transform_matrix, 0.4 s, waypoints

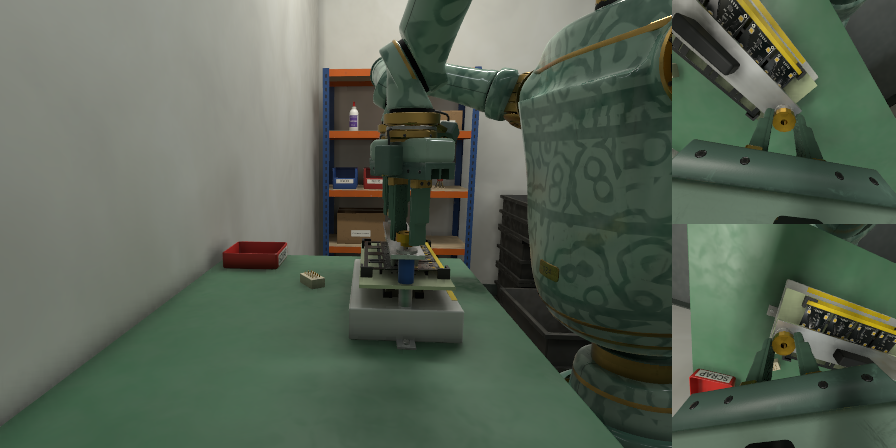R 390 -110 143, 0 0 -100, -46 89 0, 28. L 405 113 143, 0 0 -100, -50 87 0, 28. Base. Camera 498 654 249, 0 -99 -17, -100 0 0
right matrix: -0.889 -0.459 -0.001 0.390 -0.459 0.888 -0.003 -0.110 0.003 -0.002 -1.000 0.143; gripper: 0.028
left matrix: -0.868 -0.496 0.005 0.405 -0.496 0.868 0.005 0.113 -0.007 0.002 -1.000 0.143; gripper: 0.028
base: 0.000 0.000 0.000

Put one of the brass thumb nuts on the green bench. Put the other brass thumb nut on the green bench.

right matrix: -0.937 -0.349 -0.005 0.389 -0.349 0.937 -0.002 -0.114 0.005 0.000 -1.000 0.171; gripper: 0.000
left matrix: -0.905 -0.426 -0.001 0.402 -0.426 0.905 0.004 0.118 -0.001 0.004 -1.000 0.169; gripper: 0.000
